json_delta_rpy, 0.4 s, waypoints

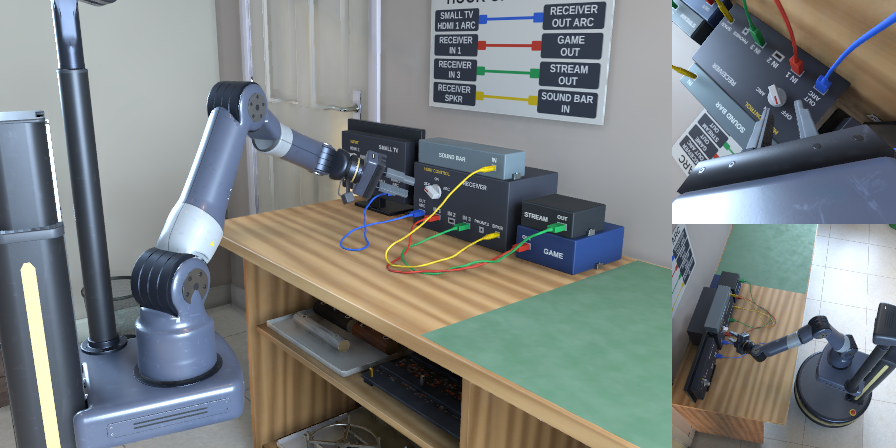R 676 237 116, 89 -32 -34, -11 56 -82, 32. Base. Camera -114 -1179 478, 38 89 -27, 92 -40 -1

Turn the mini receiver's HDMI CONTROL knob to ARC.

{"arm": {"position": {"x": 6.6, "y": -29.4, "z": -4.0}, "rotation": {"roll": -5.8, "pitch": -0.8, "yaw": -1.4}}, "base": {"forward": -0.1, "left": 0.0, "turn_left": 0.0}}
